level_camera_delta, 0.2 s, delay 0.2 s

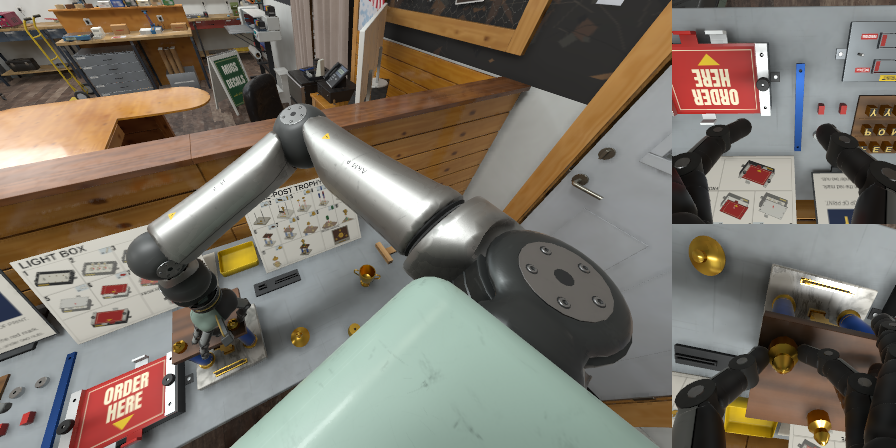R -260 591 185, 0 100 0, -74 0 -68, 21, tips 0 -21 145, 23 78 145, 0 18 146, -23 84 143. L -673 525 -39, 1 100 0, -94 0 -34, 55, tips 0 37 144, 23 -102 129, 0 -36 147, -23 -103 129. Base. Camera 786, 0 75 66, 100 0 0

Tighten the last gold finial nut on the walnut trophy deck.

R501499499500453500502t500499500i500501499m500501500r500501500 L500500500500500500501t500500500i500501500m500500500r500501500
